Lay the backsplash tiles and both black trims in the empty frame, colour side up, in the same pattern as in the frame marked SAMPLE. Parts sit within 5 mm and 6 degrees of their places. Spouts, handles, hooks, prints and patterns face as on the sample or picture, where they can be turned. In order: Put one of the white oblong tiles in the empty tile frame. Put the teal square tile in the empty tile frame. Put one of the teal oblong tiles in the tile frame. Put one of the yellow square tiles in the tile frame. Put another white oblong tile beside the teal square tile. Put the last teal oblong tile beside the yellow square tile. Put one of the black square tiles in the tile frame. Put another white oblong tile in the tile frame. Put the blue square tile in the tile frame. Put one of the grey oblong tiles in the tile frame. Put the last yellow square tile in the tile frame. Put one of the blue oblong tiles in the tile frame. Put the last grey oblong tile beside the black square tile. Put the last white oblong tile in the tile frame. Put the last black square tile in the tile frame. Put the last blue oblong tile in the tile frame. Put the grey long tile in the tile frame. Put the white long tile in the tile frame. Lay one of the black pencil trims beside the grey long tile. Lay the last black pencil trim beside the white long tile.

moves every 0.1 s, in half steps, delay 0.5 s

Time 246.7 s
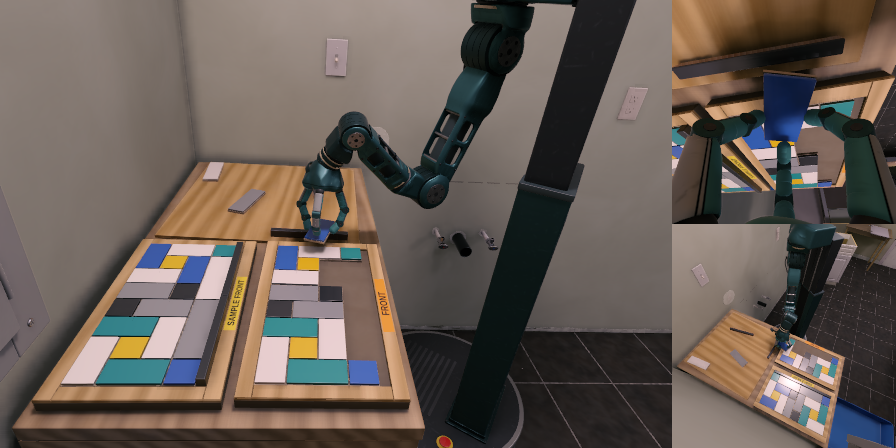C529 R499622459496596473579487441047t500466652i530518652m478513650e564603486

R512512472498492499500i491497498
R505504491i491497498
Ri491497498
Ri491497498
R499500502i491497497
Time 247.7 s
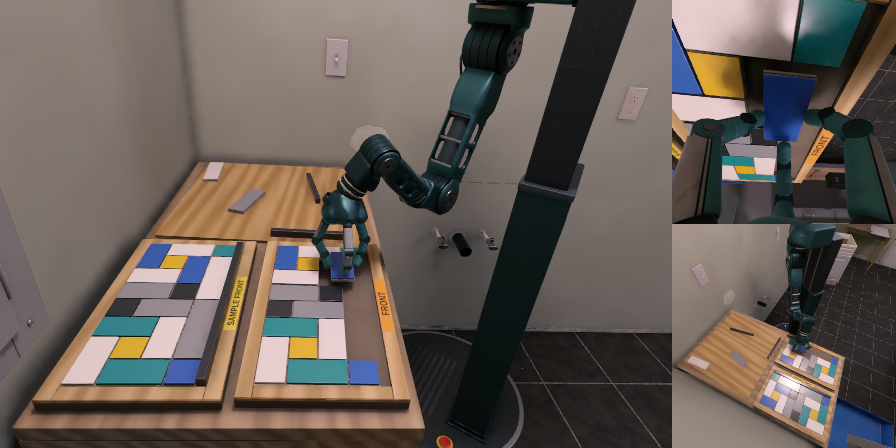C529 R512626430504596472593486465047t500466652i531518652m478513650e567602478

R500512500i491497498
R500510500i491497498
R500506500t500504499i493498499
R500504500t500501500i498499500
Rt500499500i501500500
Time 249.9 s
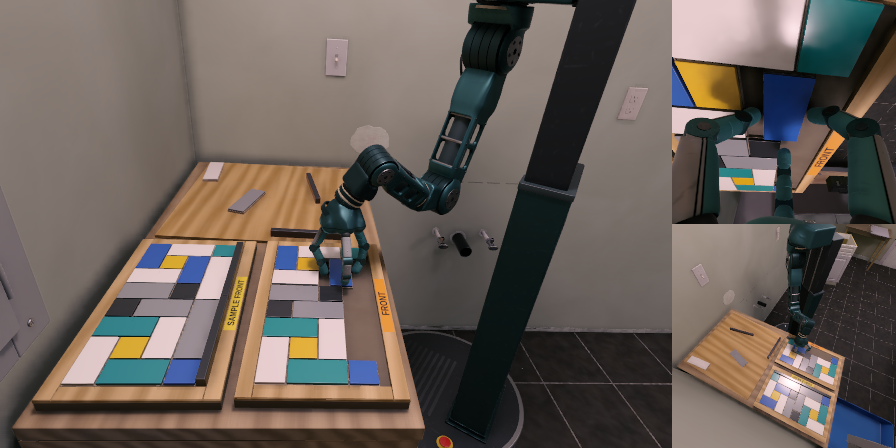C529 R511631431504597474593486465063t500460653i535520652m466519652e569603479

R501494496499500525500
R492496498500500515500
R484498500
R477502500
R477500500
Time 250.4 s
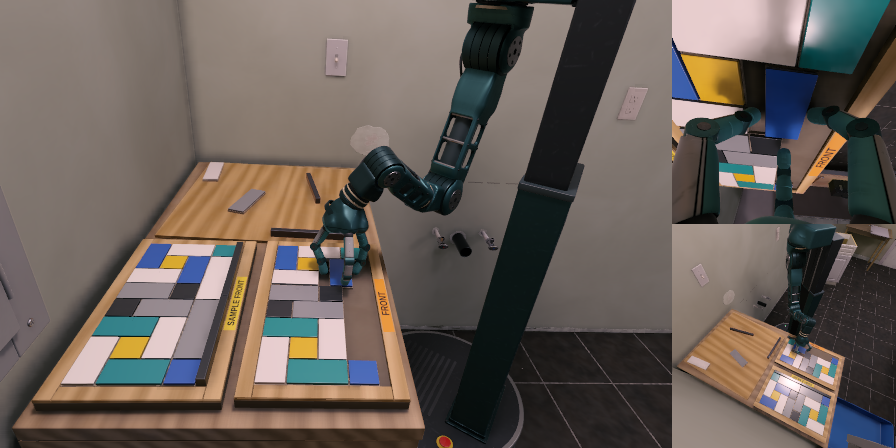C529 R511630430497596474593494465063t500460653i535520652m466519652e571604479

R482500499i499500501
R487500501
hold
hold
hold
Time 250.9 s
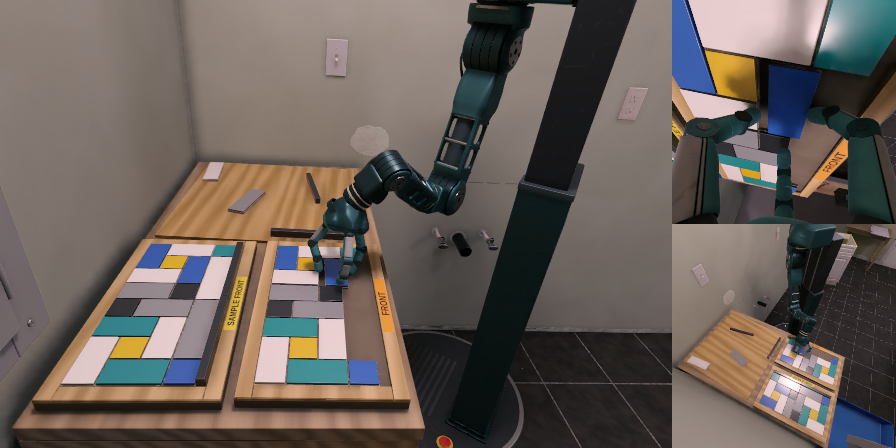C529 R508630429488596474594502465063t500460653i535520652m466519652e573604481

hold
R502492499
R506482500i499500499
R506468500
R503462503t500498500i503501500m497502501
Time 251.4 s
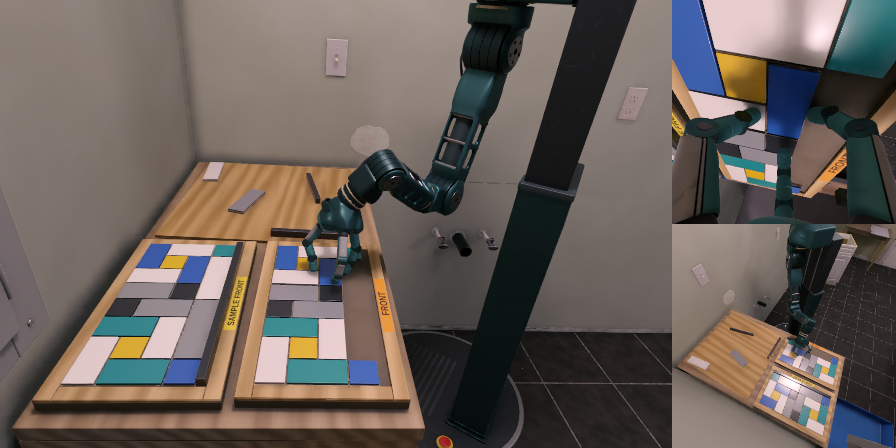C529 R506629429488596474594502465062t500460653i534520653m466519652e571604480

R488466522500504500500i503502500
R469478545501506498500t500498500
R452486570499508496500
R442490584499510496500
R438494591499512496500
R438498591499514496500
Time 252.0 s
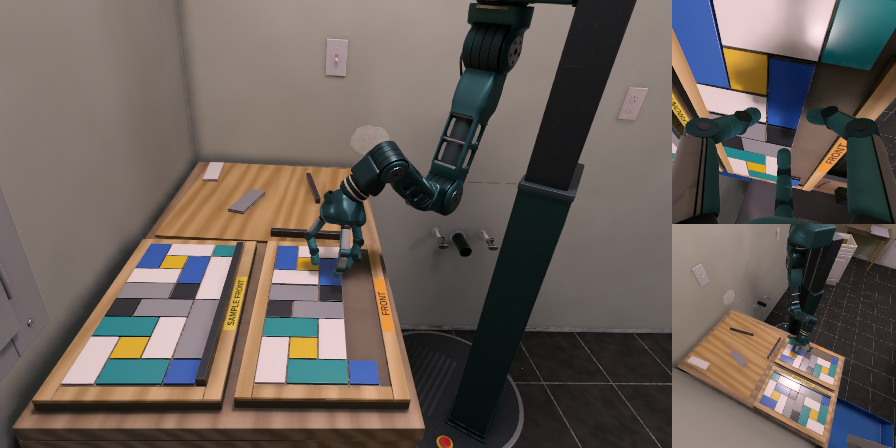C529 R507625429488596474594502465062t500460653i534519652m466519652e570603478

R438500589499514496500
R438500589499512498500
R438500589499512498500
R438500591499512496500
R438500591499512496500
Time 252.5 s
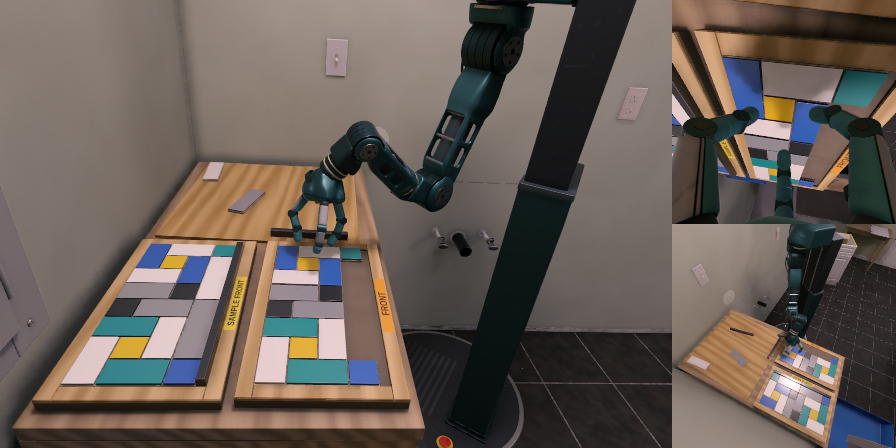C529 R495620446489596474591499458068t500458652i536521652m464521653e564602482

R438500589501512496500
R438500589501512498500
R438500589499512498500
R440502591499512498500
R440502591499514496500
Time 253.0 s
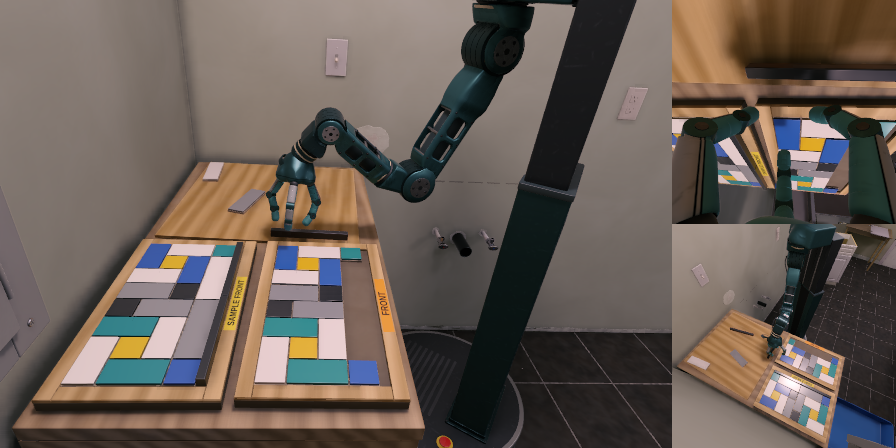C529 R478620469490596473585494448068t500458652i537521652m464521653e553599488

R438502589499514496500
R438504589501512498500
R438512589501512498500
R442518584501512498500
R452522568501510498500
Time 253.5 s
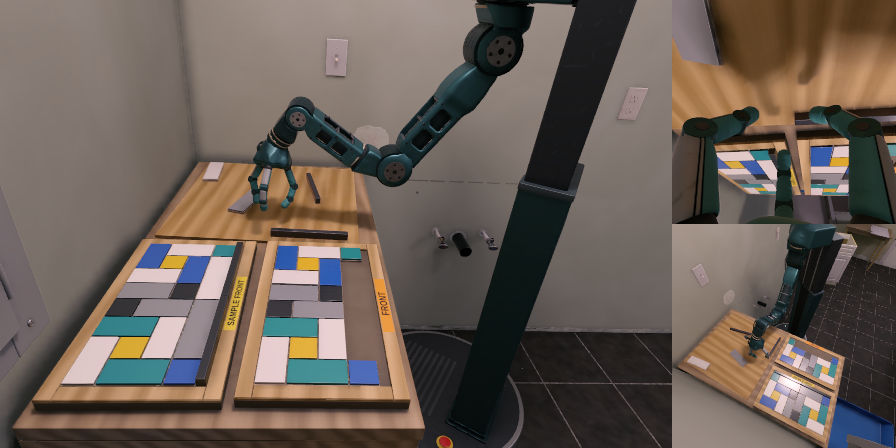C529 R462621492491596473579491440068t500458652i537521652m464521653e541593497

R466524549501506498500
R483518522
hold
R501500498
hold
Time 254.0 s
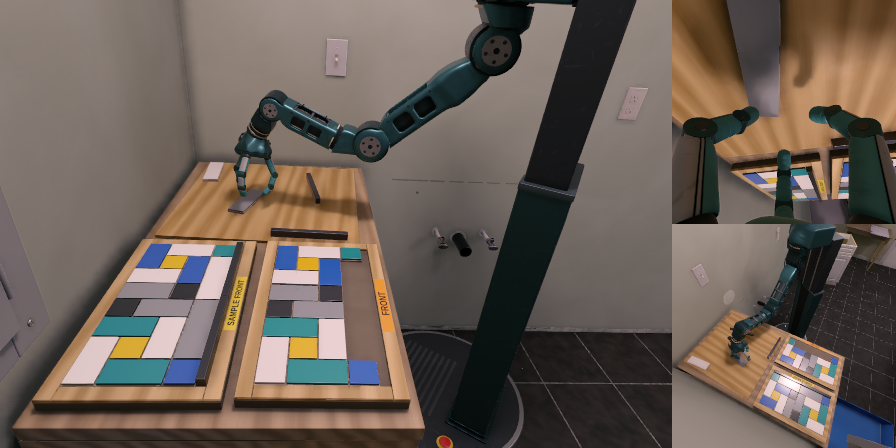C529 R448623512492596473573487432068t500458652i537521652m464521653e527580507

R500502500
R500516500500502500500
R502528501
R502532499
R500528500
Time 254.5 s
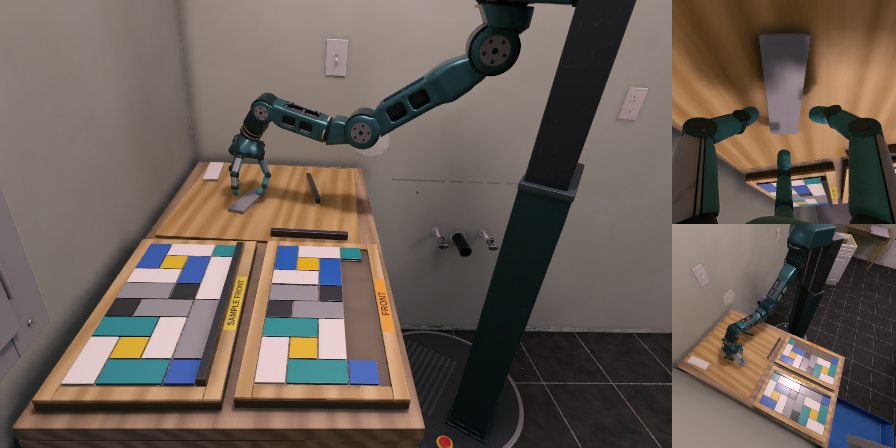C529 R442627521492596474570486430068t500458652i537521652m464521653e523575511

R500520500
R500514500t500503500i498499500m503498500
R499508502t500508500i493496500m508495500
R501504502t500512500i490494500m511494500
R501504504t500511500i490494500m506496499
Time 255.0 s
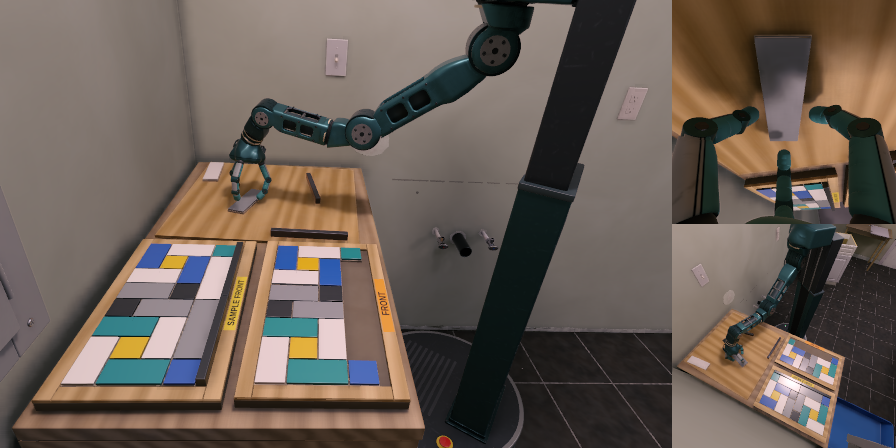C529 R442631521492596474569486429068t500458652i537521652m464521653e523575510

R501502504t500499500i499500500m505497500
Rt500503499i496498499m503498499
R501504502t500507497i491495497m507496497
Rt500512496i487493495m511494495
hold
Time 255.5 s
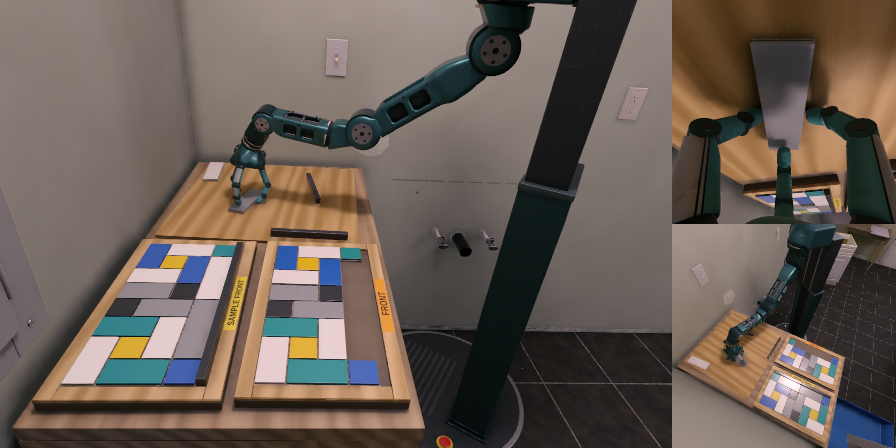C529 R442634521492596474569487429055t500465653i532518652m470517653e523575510

Rt500510497i488493496m505497498
hold
hold
R500496500
R500488500
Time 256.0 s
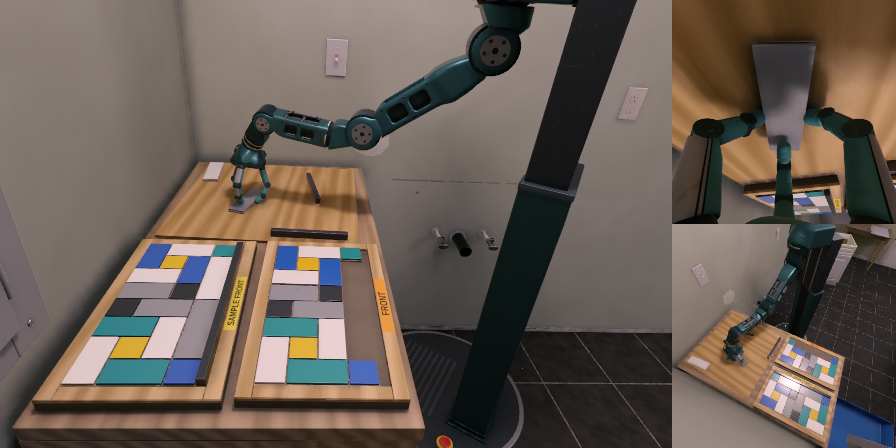C529 R442634521492596474569487429045t500466652i530517652m479512650e524575511

R500474500
R501462496
R512456478500498500500
R527456455
R542464429499496498500
R552472410499494498500
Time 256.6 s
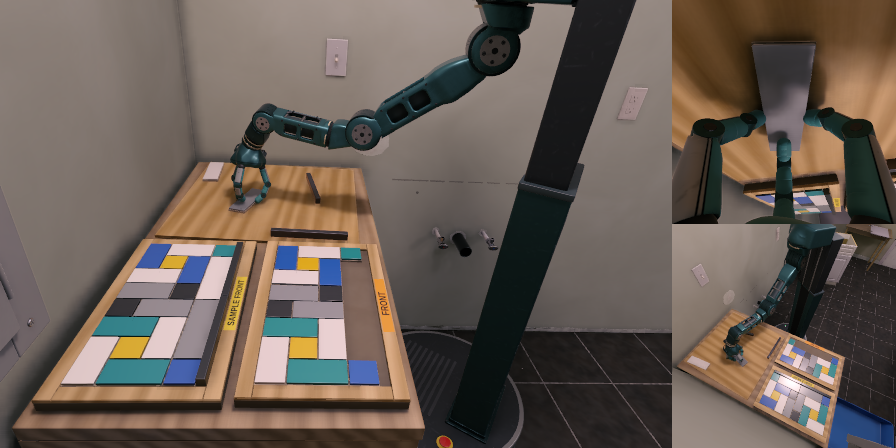C529 R442634521492596474569486429041t500467652i530517652m484509648e524576511

R557482399499492496500
R559490398499492496500
R559494398499492496500
R559498400499492496500
R559498398499494496500
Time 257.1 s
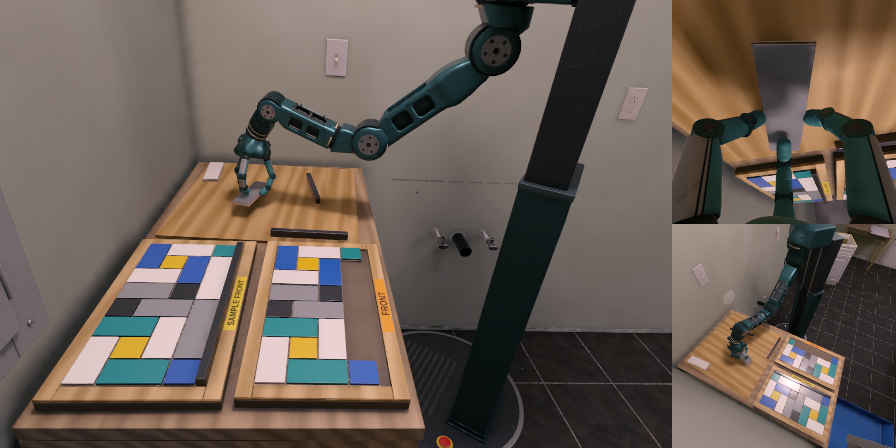C529 R449623511493596473571486431041t500467652i530517652m484509648e527581507

R559500398499494496500
R559498398499492496500
R559498398499492496500
R559498398499492498500
R559500400499494498500
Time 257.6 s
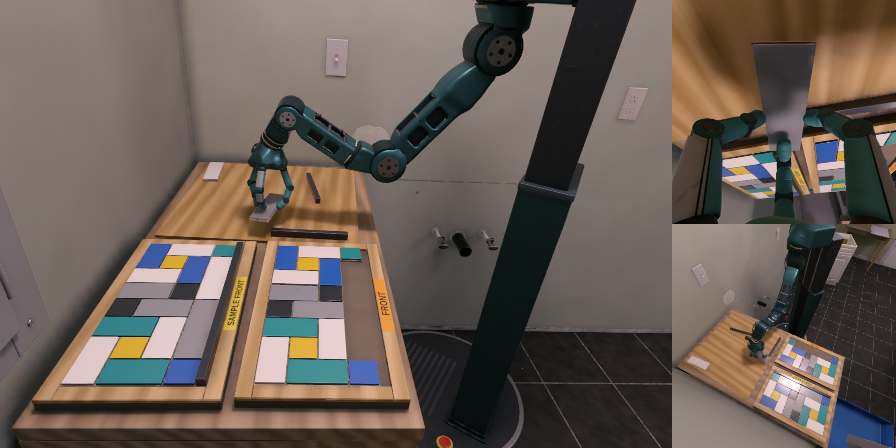C529 R464621485497596473575484435041t500467652i530517652m484509648e538590495

R559500400499494496500
R559500400499492496500
R559498398499492496500
R559498398499492496500
R559498400499494498500
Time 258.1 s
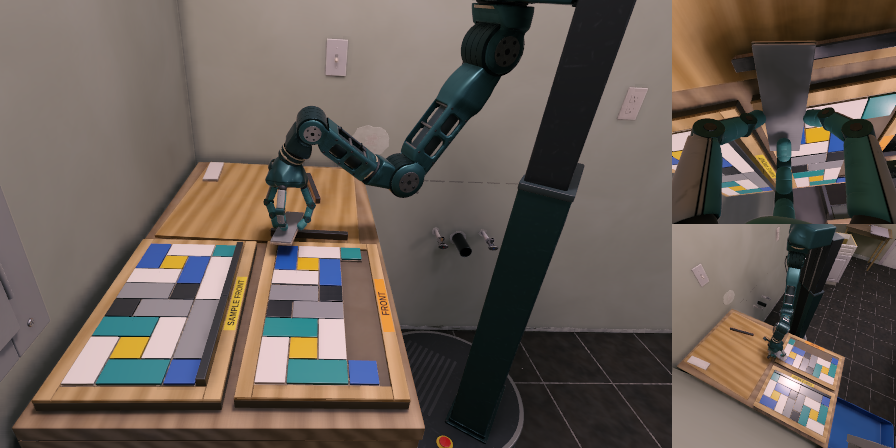C529 R480621459501596473578482440041t500467652i530517652m484509648e546595484

R559498400499494498500
R559498400499494496500
R557500397499492496500
R557500399499492498500
R559502400499492498500
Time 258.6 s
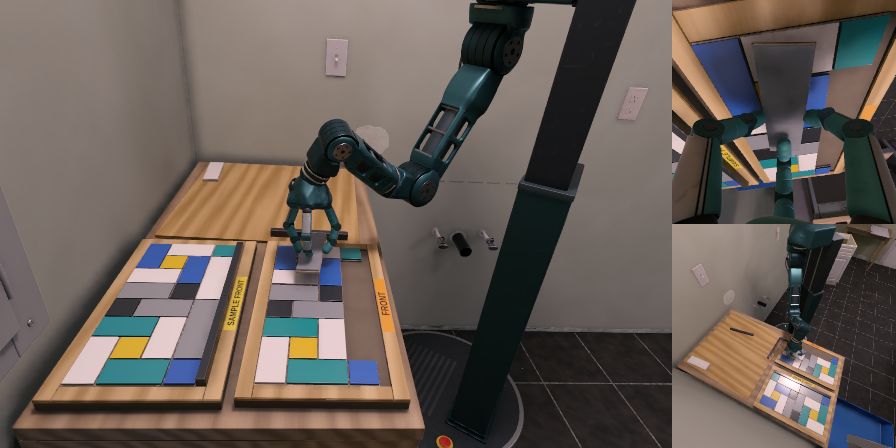C529 R495621434506596473581480445041t500467652i530517652m484509648e553596473

R559504398499494496500
R558510402499494496500
R546514421499494498500
R534516445
R516510471498498499500
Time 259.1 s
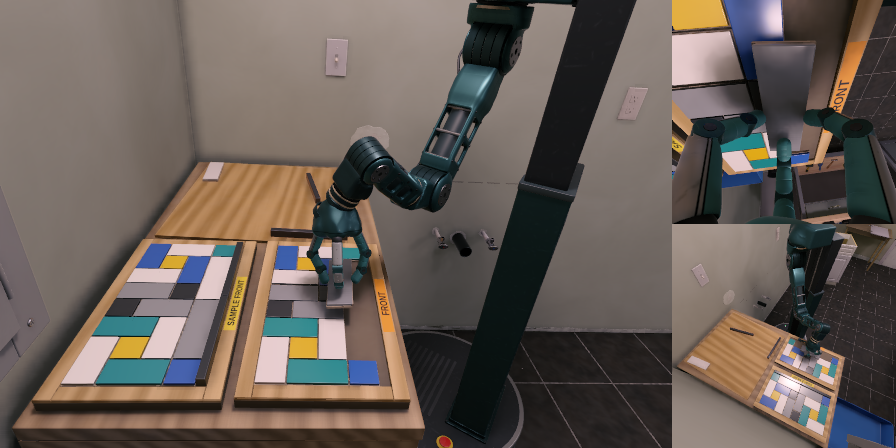C529 R509621411509596473583478449041t500467652i530517652m484509648e557593461

hold
R499500502
hold
hold
hold
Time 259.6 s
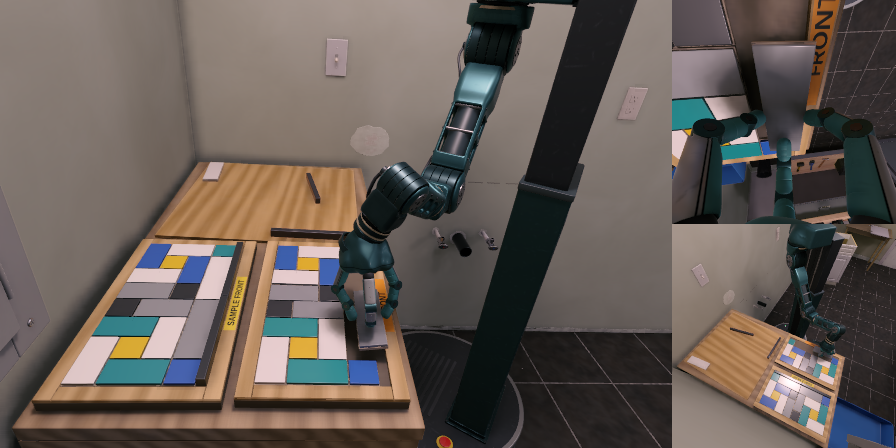C529 R523624389513596473585476454041t500467652i530517652m484509648e562588450

R501504502
R501510504501502498500
R501516504
R499518502
R501516498
R501512496t500507498i491495497
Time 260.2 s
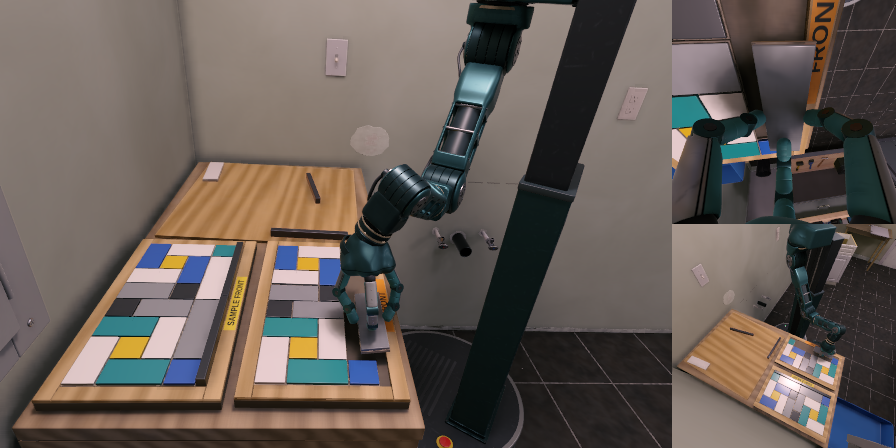C529 R523625388513595473585475454041t500467652i530517652m484509648e562588449

R501506496t500502499i497498499
Rt500499500i501500500
Rt500499500i501501500m499501500
Rt500499500i502501500m498501500
Rt500498500i502501500m497502500
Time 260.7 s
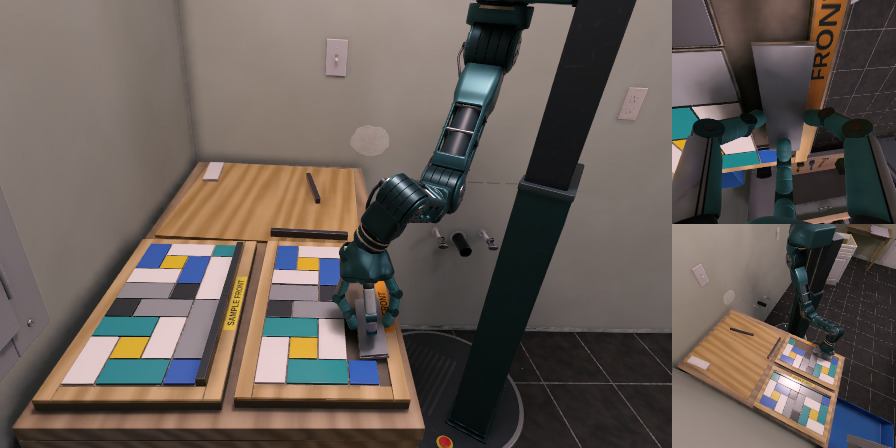C529 R523629388514595473585475453041t500467652i530517652m484509648e562588450

Rt500495500i504502500m492504501
Rm487507503
Rt500498500i501501500m487507503
Rm490506503
hold
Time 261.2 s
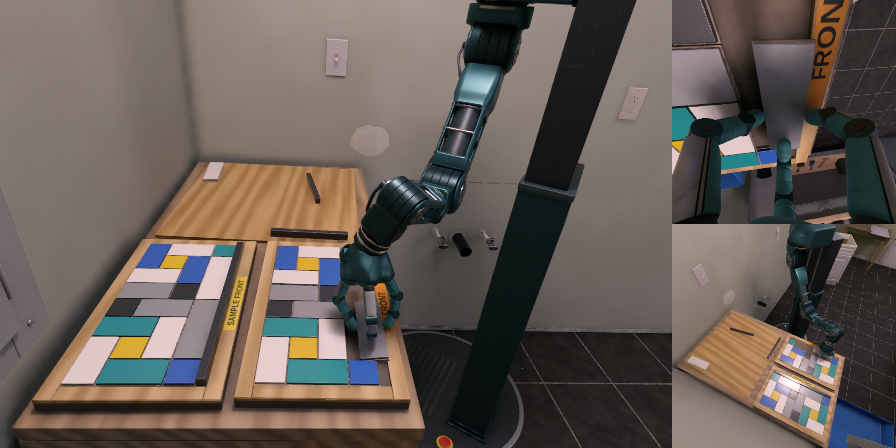C529 R523630388513595473585475453045t500464652i532518652m483510648e562588450

Rm497502501
R501498498
hold
hold
hold
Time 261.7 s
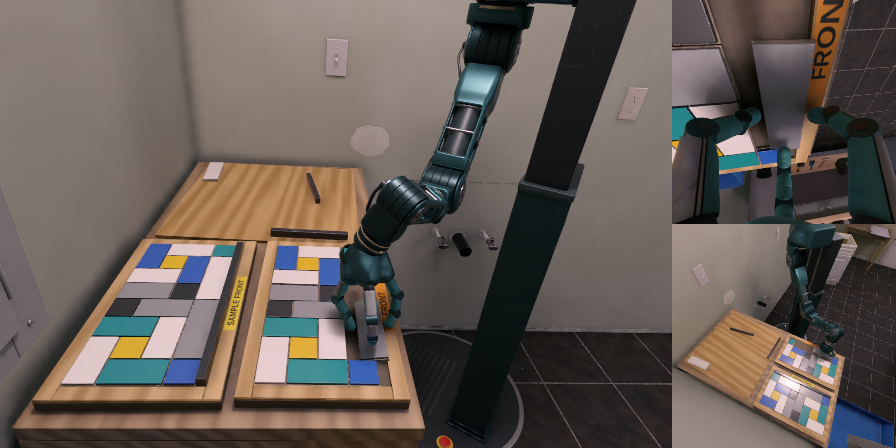C529 R523630388513595473585475453060t500460652i535520652m469518651e562588450

R502498501501500513500
R502496499500500523500
R505494497500500529500
R504494499500500529500
R504494499500500529500
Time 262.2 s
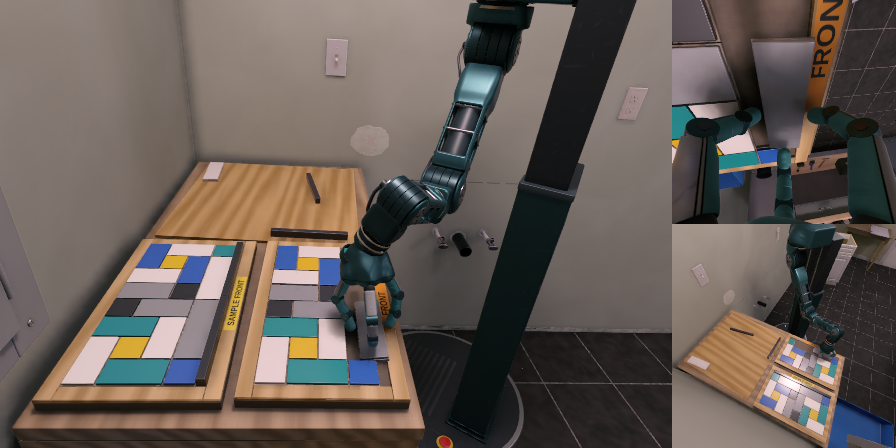C529 R524630387513595473585475453062t500461652i535520652m467519652e562588450

R502496501499500527500
R498498499499500518500
R494500500
R492502500
R490502499
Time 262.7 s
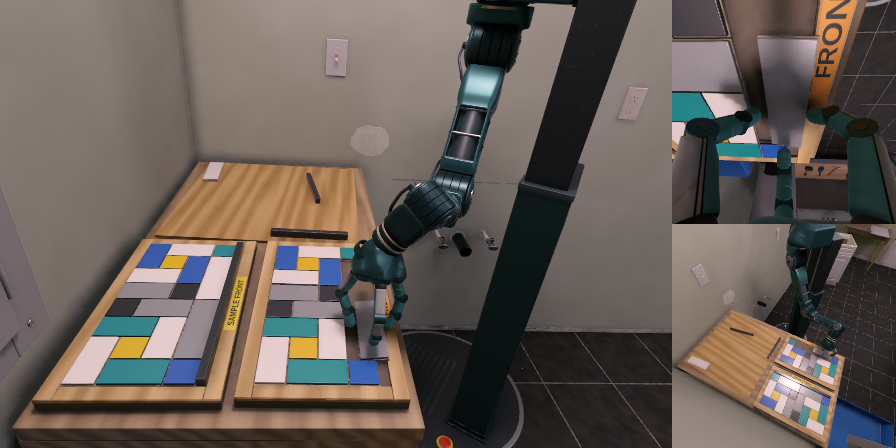C529 R524628387494596473588493453062t500461652i535520652m467519652e568591452

R488502499
R485500500
R485504500i499499500
R485506500
R487506501
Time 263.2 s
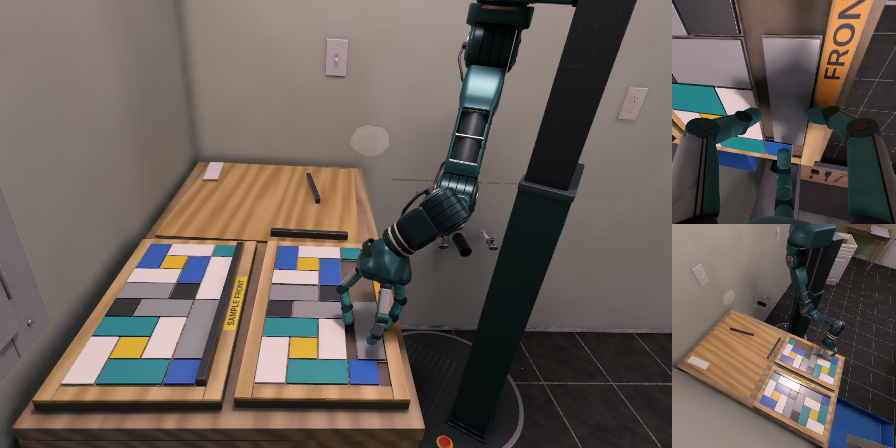C529 R522628387483595472588502453062t500461652i535520652m467519652e571593453

R489502501
R494502500i498499501
hold
hold
hold
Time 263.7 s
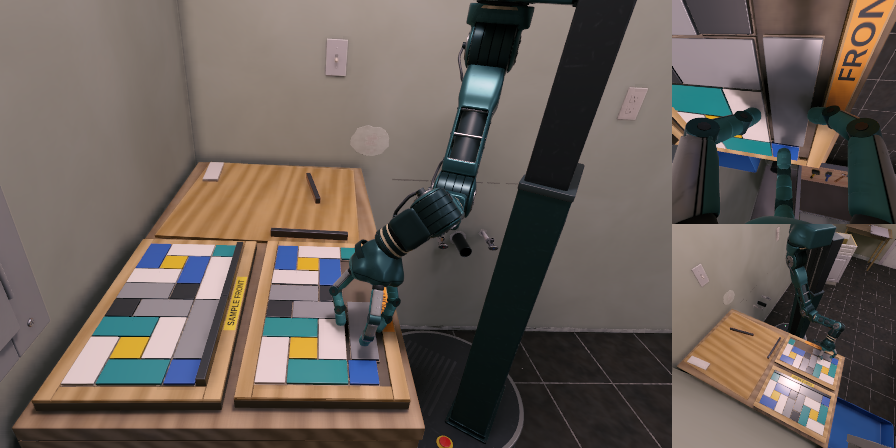C529 R519629387484595472588502453062t500461652i535520652m467519652e570593453

R498502499
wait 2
R498500499
R500494500
R504484501
R506470500
R505462504t500498500i502501499m497502500
R492458521492508500500t500492500i508505499m492504500
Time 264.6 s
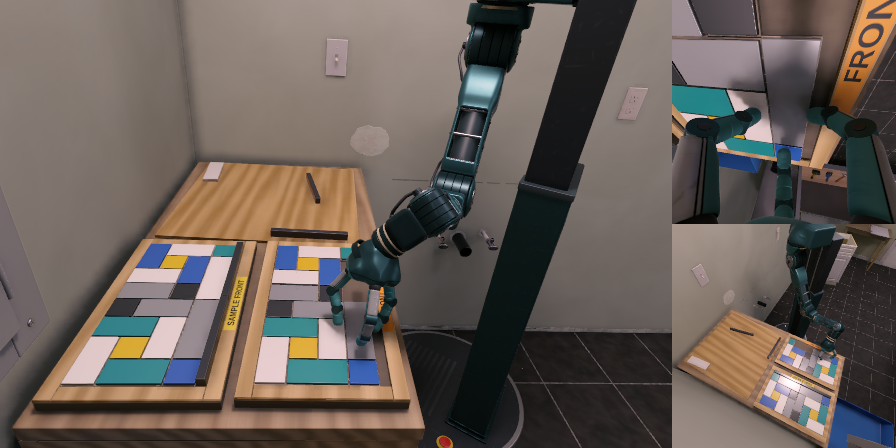C529 R518629387484595472588502453062t500461652i534520653m467519652e569592453

R480462542485516500500t500487500i513507499m488507500
R466468563477522500500t500483500i516509500m485509500
R460474576475526501500t500482500i516509500m484509500
R459478582473530501500t500482500i516509500m484509500
R459478580473530501500t500483500i516509500m484509500
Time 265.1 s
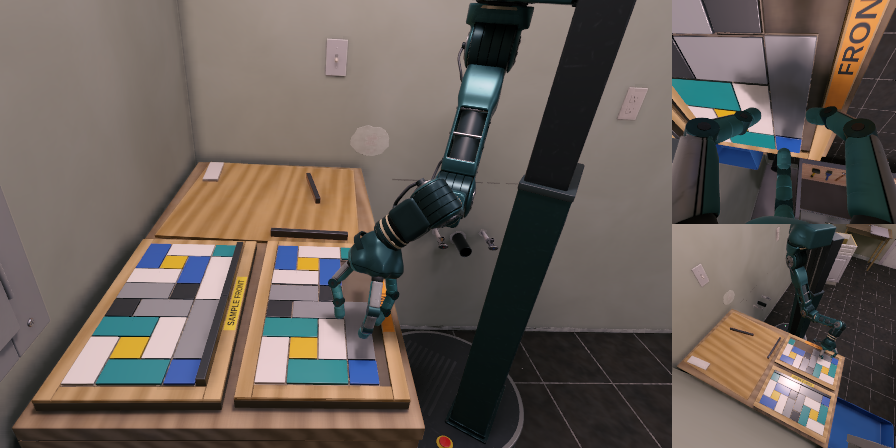C529 R519624387483595472588502453062t500460652i533519653m466520652e569592452

R460480578473530501500t500485500i516509500m484509500
R460480578473530501500t500485500i514508500m486508500
R460482578473530501500
R460480578472530503500
R460480578472532503500t500498500
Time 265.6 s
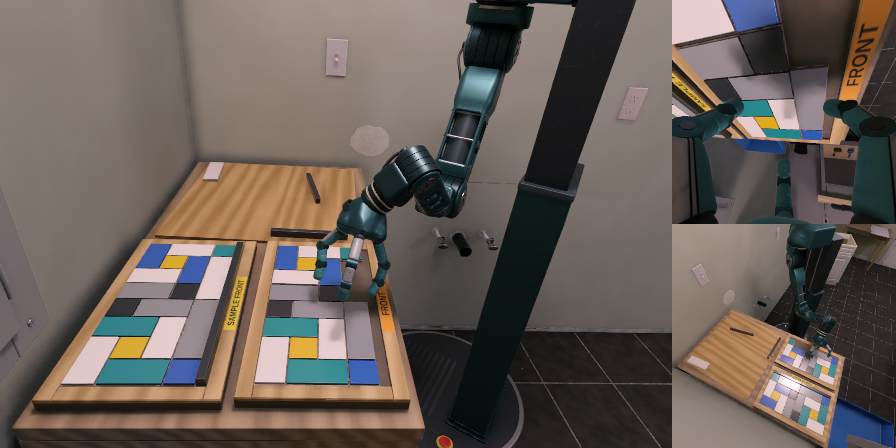C529 R510615402476588459578491438109t500436653i554531653m446531653e568597463

R460480576472532503500
R461482574472530503500
R461482574472530503500t500501500
R461480574472530503500
R461480574474530503500
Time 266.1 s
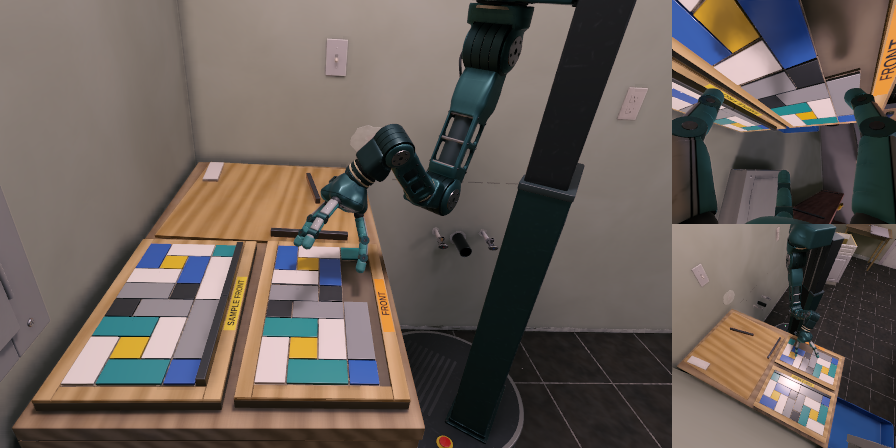C529 R499610422463576446559474424148t500416653i573542653m427542653e568602476

R461480574474532503500
R463480573472532503500
R464480571472530503500
R462480570472530503500
R462482570474530503500
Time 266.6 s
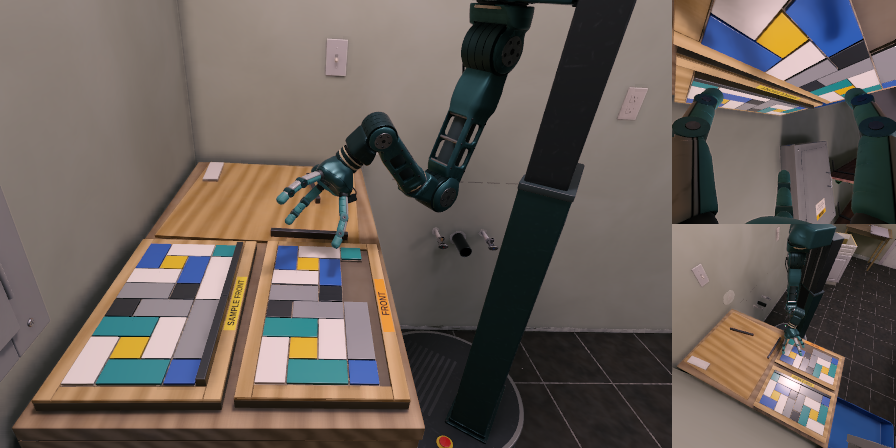C529 R488604441446560441538455419148t500416653i573542653m427542653e569605486

R462482570474532503500
R462480570474532505500
R462478570474530505500
R462480570472530505500
R463480569472530505500
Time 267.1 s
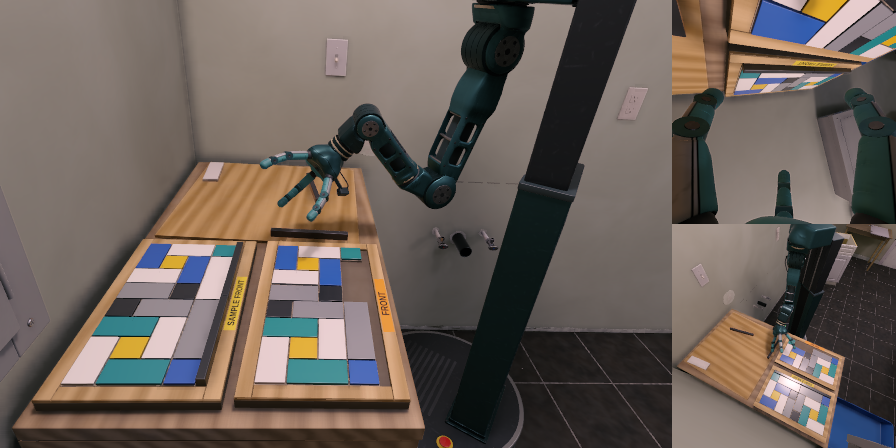C529 R478599460430545445518436425148t500416653i573542653m427542653e569605492

R463480569474532505500
R463480569474532505500
R463480567474530505500
R463480567474530505500
R463478567474530505500
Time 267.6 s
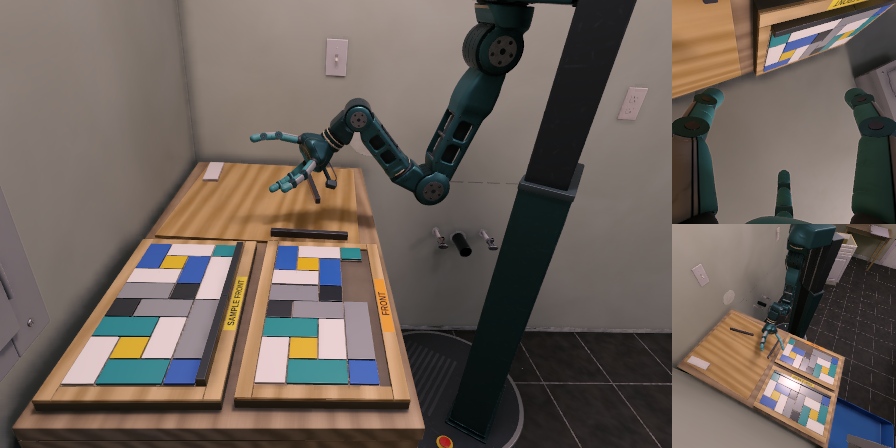C529 R467593478415530457502420440148t500416653i573542653m427542653e567605496

R463480567473532507500
R463480567473530507500
R463480567473530507500
R463478567471530507500
R463478567471530507500
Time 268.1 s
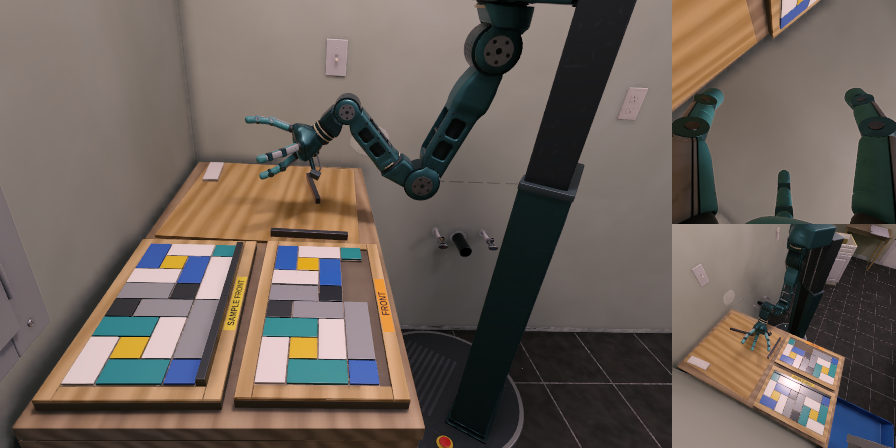C529 R457588496405518476492408462148t500416653i573542653m427542653e561603499

R464480565473530507500
R464480565473530507500
R464478565473530507500
R463476567473530507500
R463478567473530509500
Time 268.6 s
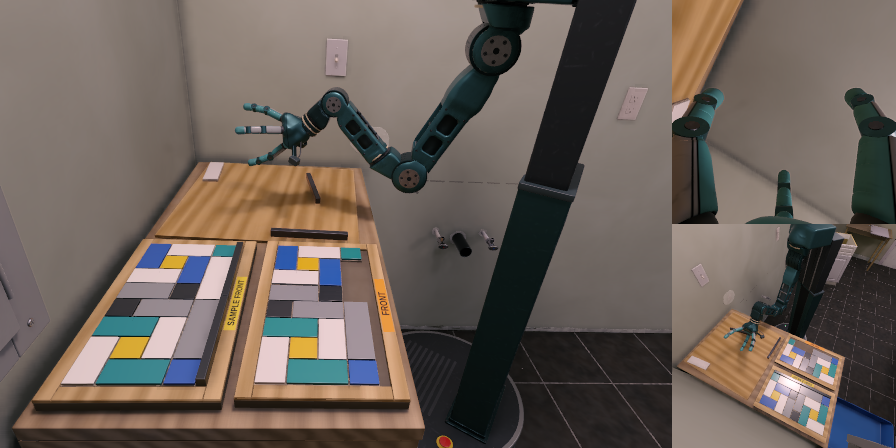C529 R447582513400510499491401489148t500416653i573542653m427542653e554600503

R462480564473530509500
R462480564475530510500
R464478565475530510500
R464478565473530509500
R464478565472528511500
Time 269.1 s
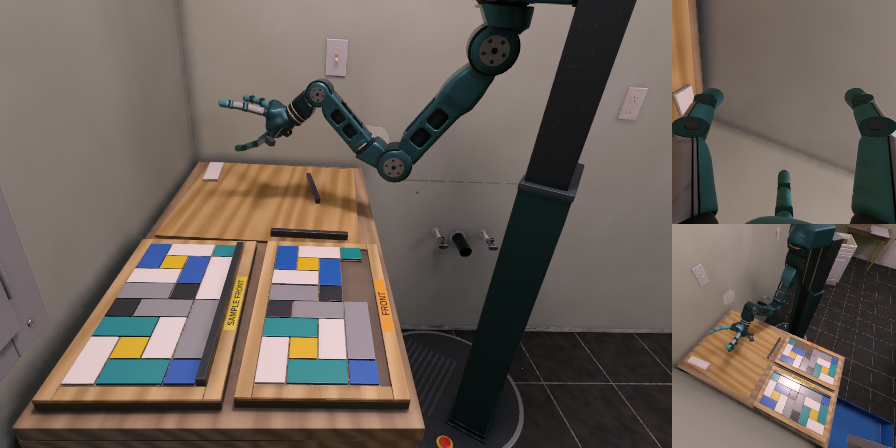C529 R438577529402506521496401512148t500416653i573542653m427542653e545594508

R462478564472528511500
R462478564474528512500
R462476564474528512500
R464478565474528512500
R464476565473528513500
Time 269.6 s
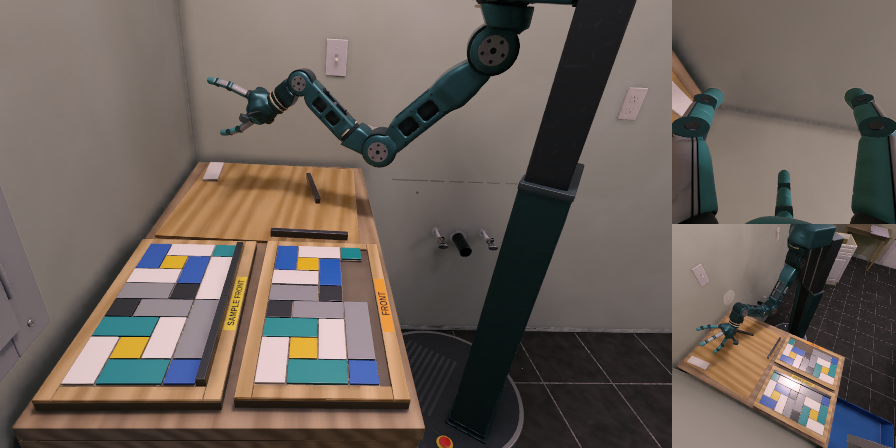C529 R428571548412507547512408537148t500416653i573542653m427542653e534586513

R464478565473528513500
R462478564473528513500
R462478562473526513500
R469482552478522511500
R479486538483516508500
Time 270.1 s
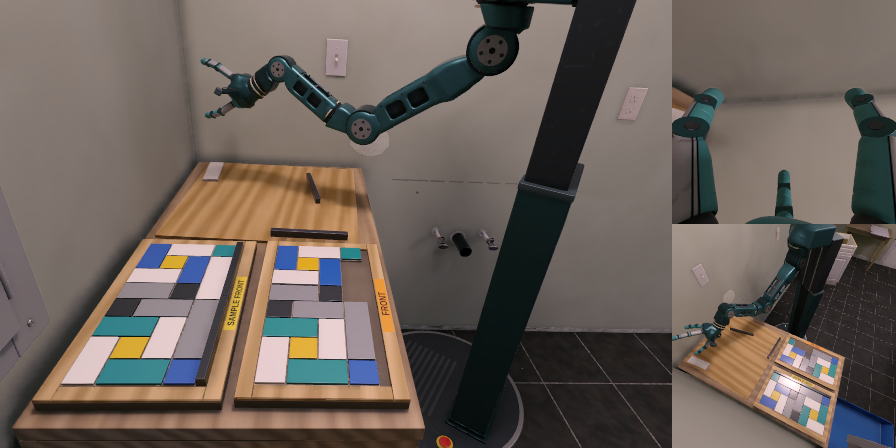C529 R418566565425512565532421552148t500416653i573542653m427542653e523573519

R490492520
R496496507498502501500
hold
hold
R501500498
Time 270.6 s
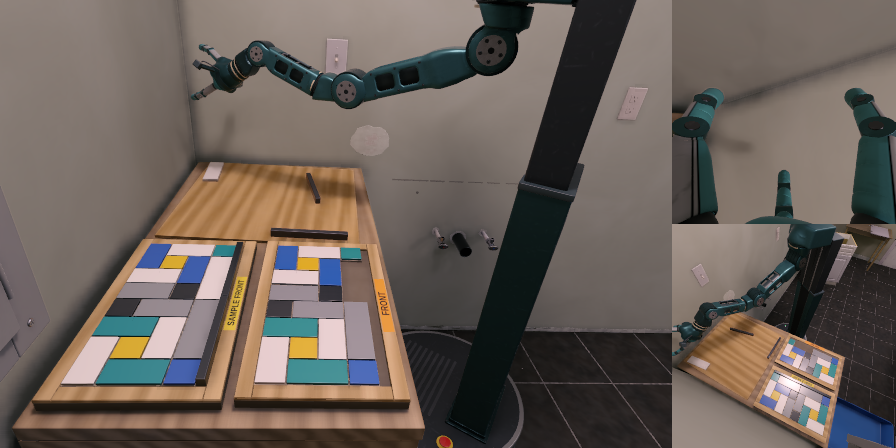C529 R409561581440521577553439558148t500416653i573542653m427542653e513551525

hold
R500502500
R500508500e500508500
R500520500e500522500
R500532500e500534500
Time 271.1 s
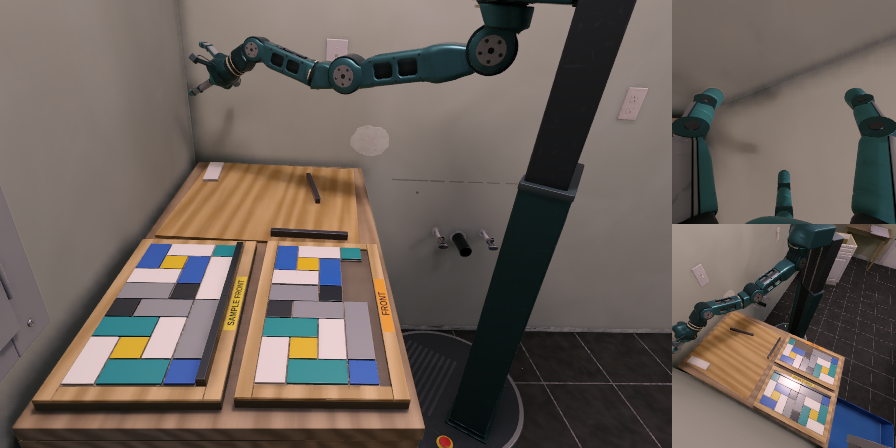C529 R407560584443523579557442558148t500416653i573542653m427542653e512544526

R500540500e500542500
R500548500e500546500
R500558500e500548500
R500554500e500546500
R500546500e500544500
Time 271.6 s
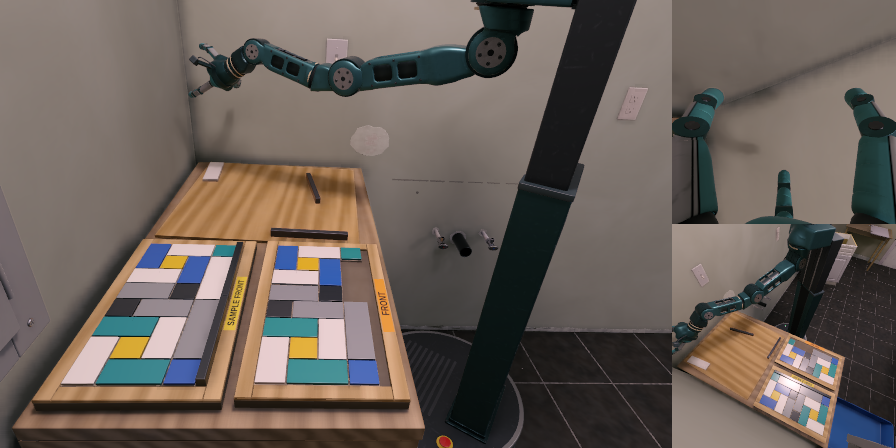C529 R407562584443523579557442558148t500416653i573542653m427542653e512547526

R500542500e500544500
R500544500e500544500
R500544500e500546500
R500544500e500546500
R500546500e500546500
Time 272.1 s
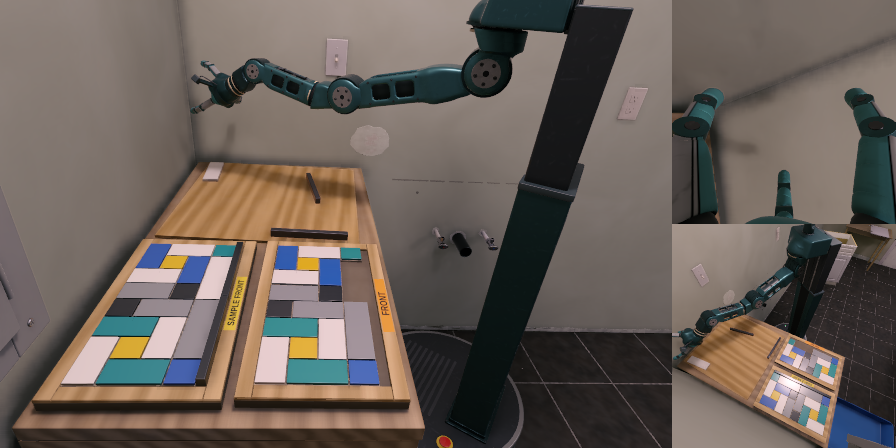C529 R407575584443523579557442558148t500416653i573542653m427542653e512558526

R500546500e500546500
R500546500e500548500
R500546500e500548500
R500548500e500548500
R500550500e500548500
